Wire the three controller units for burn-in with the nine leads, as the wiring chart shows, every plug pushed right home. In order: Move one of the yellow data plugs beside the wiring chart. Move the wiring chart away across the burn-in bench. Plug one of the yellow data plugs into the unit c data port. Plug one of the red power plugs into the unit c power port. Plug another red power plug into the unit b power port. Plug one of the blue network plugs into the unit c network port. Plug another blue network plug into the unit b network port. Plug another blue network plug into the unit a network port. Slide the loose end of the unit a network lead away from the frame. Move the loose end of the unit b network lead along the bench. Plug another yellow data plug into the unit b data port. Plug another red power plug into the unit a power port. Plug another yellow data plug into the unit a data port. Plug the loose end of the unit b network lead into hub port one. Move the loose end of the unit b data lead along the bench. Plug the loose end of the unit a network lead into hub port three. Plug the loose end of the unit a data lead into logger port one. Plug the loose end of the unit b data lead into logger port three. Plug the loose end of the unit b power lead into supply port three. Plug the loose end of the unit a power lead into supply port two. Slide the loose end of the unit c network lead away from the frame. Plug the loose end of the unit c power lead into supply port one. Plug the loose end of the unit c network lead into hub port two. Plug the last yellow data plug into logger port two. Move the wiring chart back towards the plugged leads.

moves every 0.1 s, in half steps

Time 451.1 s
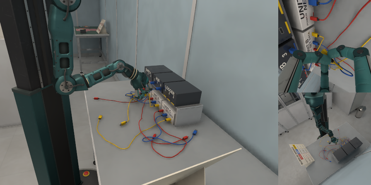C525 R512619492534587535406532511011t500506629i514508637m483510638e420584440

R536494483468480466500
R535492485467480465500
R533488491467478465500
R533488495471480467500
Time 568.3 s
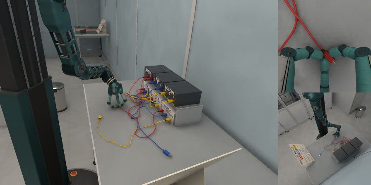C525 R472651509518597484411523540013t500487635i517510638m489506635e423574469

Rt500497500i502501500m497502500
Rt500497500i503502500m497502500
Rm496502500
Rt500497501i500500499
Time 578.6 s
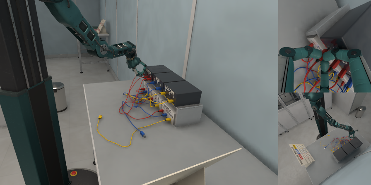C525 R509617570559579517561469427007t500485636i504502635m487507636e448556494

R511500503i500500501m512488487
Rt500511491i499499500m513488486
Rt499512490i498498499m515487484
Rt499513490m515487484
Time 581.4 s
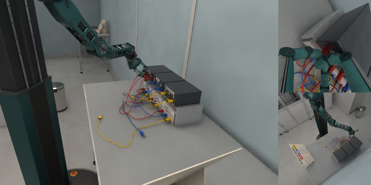C525 R512616571565573519559466426011t500485636i490494623m487508636e448556494

R509500501501500497500t500508494i511506509m512493491
R504500499t500505497i511507508m508496495
R497500497t500504497i510506507m506497496
R491500497t500503498i507504505m504498497
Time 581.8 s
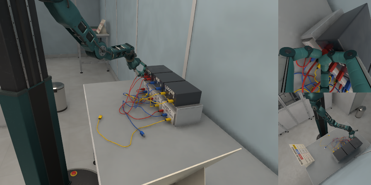C525 R512616570567572519558466426006t500485637i497498629m487507637e446558493

R486500496t500501499i500500501m501499499
R483500493t500500499i496498497m499500500
R479498492t500499500i496498497m499501500
R479494492t500498500i498499497m498501500
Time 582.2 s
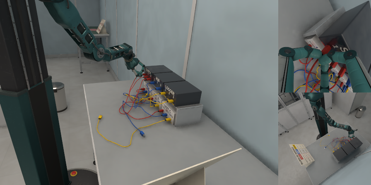C525 R508616569566573519559466426008t500484636i496498628m486508637e444560491

R481490493t500494500i512507504m494503500
R486488494t500495500i518510507m495503500
R491490497t500498500i518510508m498501500
Ri512507505
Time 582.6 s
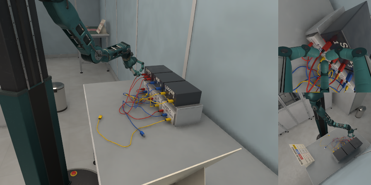C525 R505614568566573519559466426020t500480636i512507634m482510637e441562489

Ri506504503
Rt500501500
R497496497500502500500t500499500i503502501m499501500
R477474472498506501500
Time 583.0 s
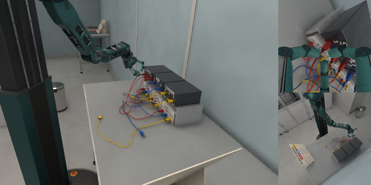C525 R505613567566573518558466426023t500480636i516510636m483510637e441563489

R456454440497514503500
R460464404495526504500
R480486376495538504500
R495502363495544506500
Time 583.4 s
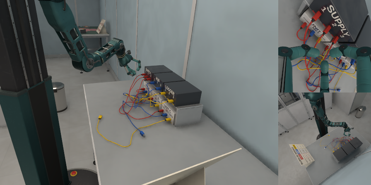C525 R498607546566575503543466417025t500479636i518510636m482511637e433570477

R503506363495546506500
R507506366495548506500
R508506365497550505500
R510508365499550503500
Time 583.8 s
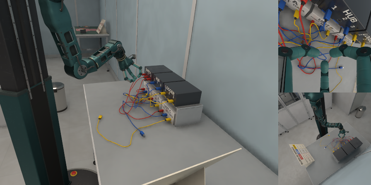C525 R499608518560578481515466407025t500479636i518510636m482511637e428575465

R512512364499550503500
R513518366501552502500
R515522366503552501500
R515528367502550499500
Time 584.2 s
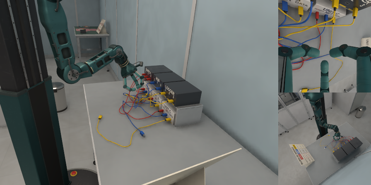C525 R502612489548579463482467407025t500479636i518510636m482511637e422577455

R517532371502548499500
R515538372502548499500
R513544372502546499500
R511550375499544498500
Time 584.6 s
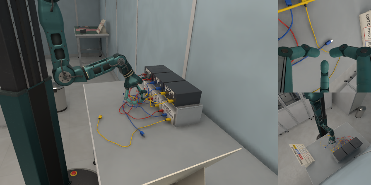C525 R505621463533580450452469418025t500479636i518510636m482511637e418577450

R508556384499540498500
R504564419499528498500
R502574458499514498500
R502576485
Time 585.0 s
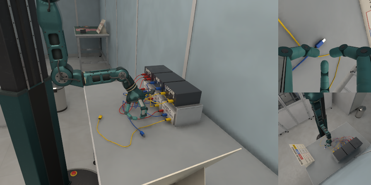C525 R505635448525580445438470428025t500479636i518510636m482511637e417577449

R501570496
R500544500
hold
R501502502
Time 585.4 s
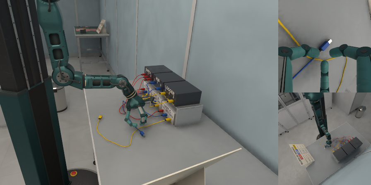C525 R505642448525580445438470428025t500479636i518510636m482511637e418577450

hold
R501502497t500498500i502501500m498501500
R511506482502496499500t500495500i505503500m496503500
R519514467502492499500t500495500
R519520467500492500500
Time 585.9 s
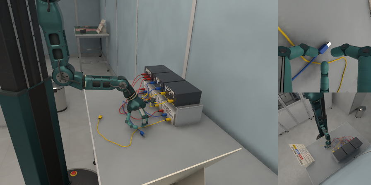C525 R507644444527580446440470426033t500475636i521512636m479512637e418577449

R514522477
R510522486500498500500
R506522492
R506516498
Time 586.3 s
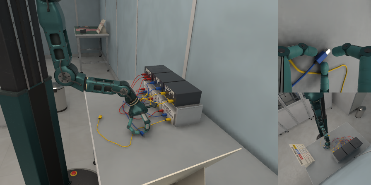C525 R510648441528580447442470425035t500474636i523513636m478513637e421577450

R507510502
R509502503
R510498505
R512496505
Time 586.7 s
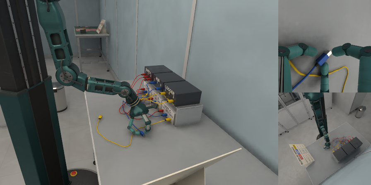C525 R511649441528580447442470424036t500474636i523513636m477513637e423577450

R510494505
R508492504
R508492504
R508494504
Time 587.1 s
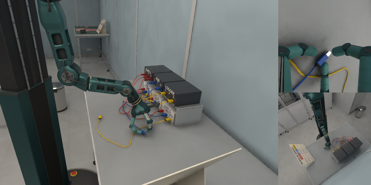C525 R513648442528580447442470424036t500474636i523513636m477513637e424577450

R508496506
R510496505
R512496505
R510498505
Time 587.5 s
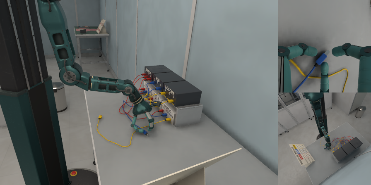C525 R515647443528580447442470425036t500474636i523513636m477513637e426576451

R508500506
R509502503
R509500503
R504492507
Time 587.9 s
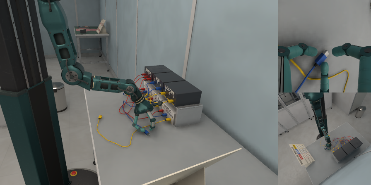C525 R517647444528580447442470425035t500474636i523513636m478513636e428576451

R497482509
R485480513
R474484517
R463488522
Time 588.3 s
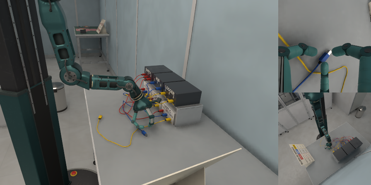C525 R514643447528580447442470424035t500474636i523513636m478513637e425577451

R459492523
R473496515
R491500505
hold
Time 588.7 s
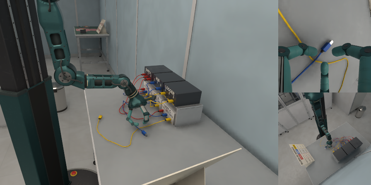C525 R509642450528580447442470424035t500474636i523513636m478513637e420577450

hold
hold
hold
R498502482500496500500
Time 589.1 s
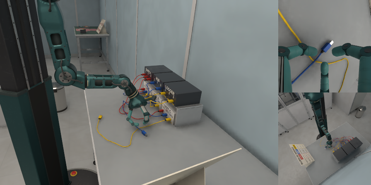C525 R509642450528580447442470424035t500474636i523513636m478513637e420577450

R496504461500492500500
R495506451500490500500
R497506451500490500500
R498510461500492500500
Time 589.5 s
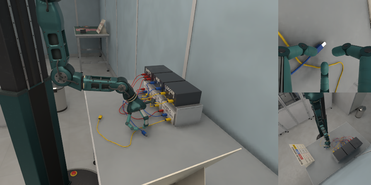C525 R508643441531580449447470421035t500474636i523513636m478513637e417577449

R500512473
R500514485498498501500
R503512495
R505508503
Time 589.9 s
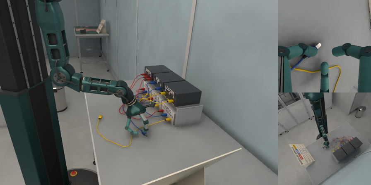C525 R508646437532580449448470420035t500474636i523513636m478513637e417577449

R508504506
R508502506
R508502506t500498502
R508502506t500498502
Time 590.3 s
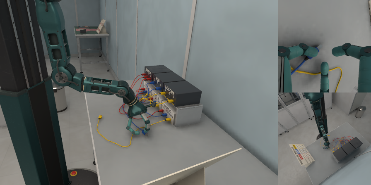C525 R510646438532580449448470420035t500475635i523513636m478513637e419577449

R510502505t500497502
R510504505
R510504505
R508506506
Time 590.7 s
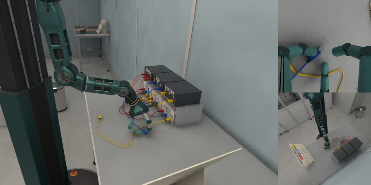C525 R512647440532580449448470420036t500473637i523513636m478513637e421577449

R508506506
R506498505
R504490505t500501500
R502484506
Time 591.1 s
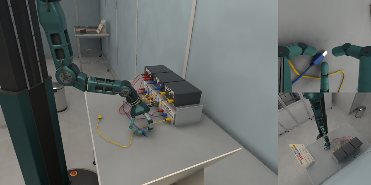C525 R513646441532580449448469420036t500472637i523513636m478513637e422577450

R500482506t500501499
R494482521t500501499
R488488537
R485492545
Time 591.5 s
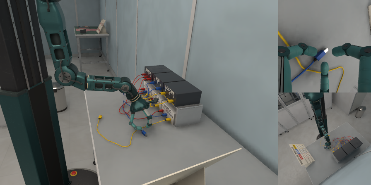C525 R512643445532580449448470420036t500474636i523513636m478513637e421577450

R484492543
R489494526
R497498509
hold
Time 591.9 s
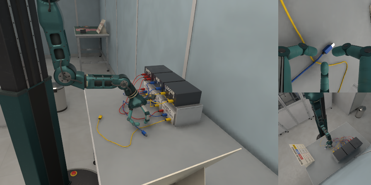C525 R510642451532580449448469420035t500474636i523513636m478513637e420577450

hold
hold
R497502482
R495504464
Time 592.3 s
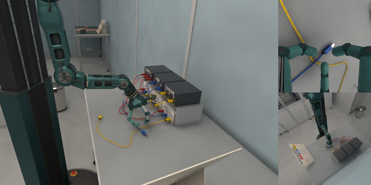C525 R510642450532580449448470420035t500474636i523513636m478513637e419577450

R492506454502502499500
R492508454
R493508456
R495508464
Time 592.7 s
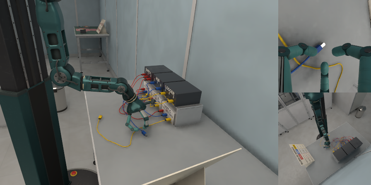C525 R508644440532580450448471420035t500474636i523513636m478513637e417577449

R497510478
R499512490
R499512498
R500510500
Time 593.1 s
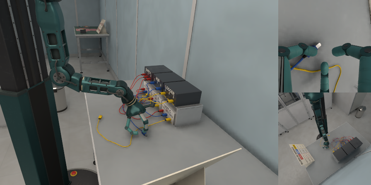C525 R508646437532580449448470420035t500474636i523513636m478513637e417577449

R500508500
hold
Rt500498502
hold
Rt500497503
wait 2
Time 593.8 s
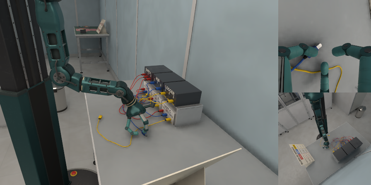C525 R508646437532580450448471420034t500475635i523513636m478513637e417577449

R503504501
R505504503t500496503
R508504506
R510504505t500495504
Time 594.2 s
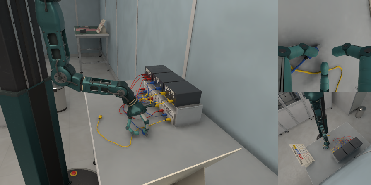C525 R510646438532580450448471420035t500475636i523513636m478513637e418577449

R510504505
R508506506t500496503
R508506506
R506506505
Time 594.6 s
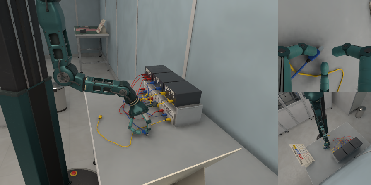C525 R512646439532580450447471420036t500472638i523513636m478513637e420577449

R506506505
R506508505t500499501
R508508504t500501500
R510504505t500502498
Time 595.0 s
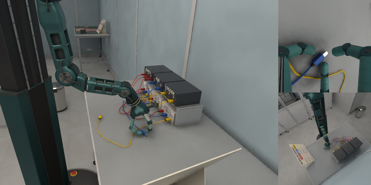C525 R513648440532580449448470420037t500471639i523513636m478513637e422577450

Rt500503498
hold
Rt500502499
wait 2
R500490500
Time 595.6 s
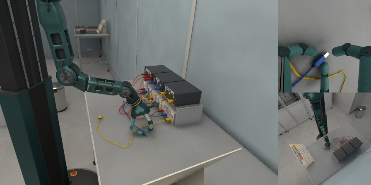C525 R514648441532580449448470420035t500474637i523513636m478513637e423577450

R503480501500502500500
R513484507
R521494512498502501500
R518504511
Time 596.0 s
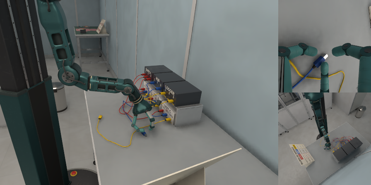C525 R516645442531580448447470421035t500474637i523513636m478513637e425577450

R508510504
R497508499
R492504496
R489504493
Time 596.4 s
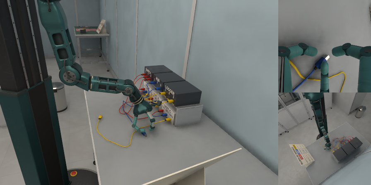C525 R516646442531580448447470421034t500474637i523513636m479512635e426576450

R489502493m498501501
R489502493m497502502
R489502493
R490502495m497502502
